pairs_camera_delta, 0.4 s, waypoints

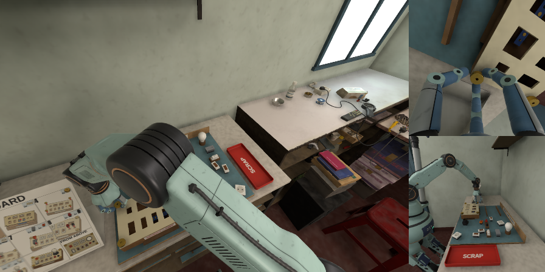R -352 275 646, -1 69 72, 38 67 -64, 29, tips 0 -26 147, 17 10 150, -20 10 151. Base. Camera 732, 0 -71 -70

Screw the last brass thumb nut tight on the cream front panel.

position x=+1 y=+2 z=+0 rotation rx=-1.9 ry=+3.0 rz=+1.6 grip=+11 thumb thumb_x=+0 thumb_y=+0 thumb_z=+0 index index_x=+8 index_y=+4 index_z=-3 middle middle_x=-5 middle_y=+4 middle_z=-4 | base forward=+0 left=+0 turn_left=+0.0
